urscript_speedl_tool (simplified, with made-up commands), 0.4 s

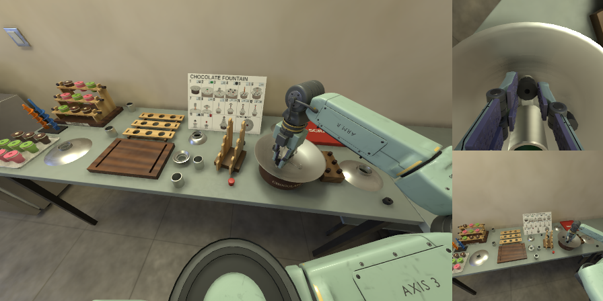R 200 422 373, 0 100 1, -62 0 78, 24. Base. Camera 549, 0 71 70, 100 0 0

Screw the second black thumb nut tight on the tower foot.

speedl(in_tool([0.000, -0.002, 0.000, 0.02, 0.01, 2.20]), a=5)
rq_move(221)
set_base([0.000, 0.000, 0.000])
